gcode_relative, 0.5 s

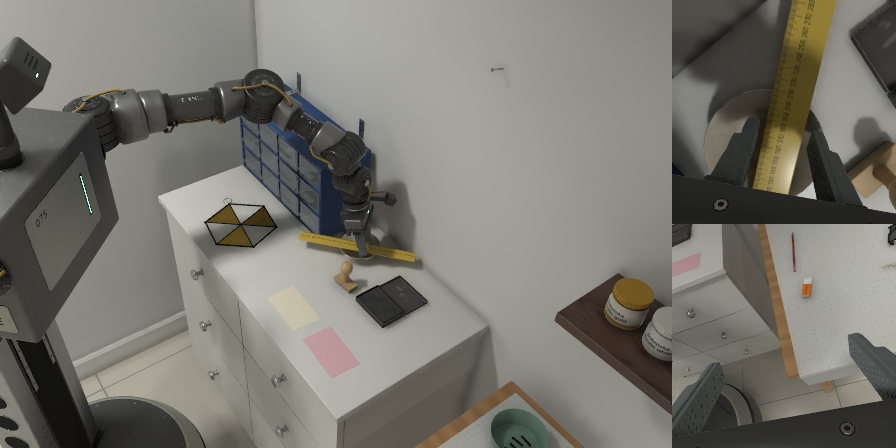R 492 -497 201, 49 57 -66, 68 -72 -12, 110. L 655 420 48, 21 -2 -98, -9 -100 0, 44. Camera 756 -822 1191, -11 75 -65, 99 16 2

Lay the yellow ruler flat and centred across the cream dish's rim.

T2 G91 G1 X-12.3 Y-16.6 Z64.1 A0.0 B0.0 C0.0 S83.9
